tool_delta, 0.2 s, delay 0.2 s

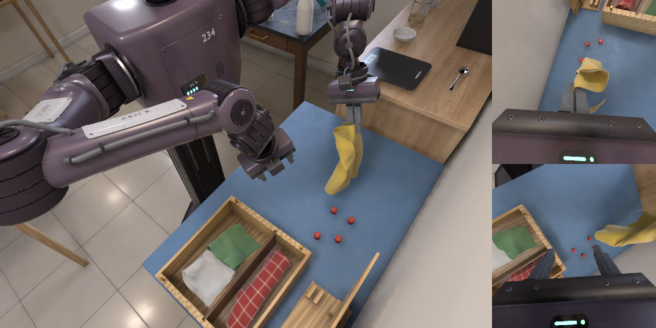R 11 580 409, 20 94 28, 86 -31 40, 66. L 218 582 518, 14 90 -42, -87 31 39, 2. Base. Camera 901, -8 80 59, 99 10 0

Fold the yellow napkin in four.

R495497514486511525506 L498505496508477479498 B500500500
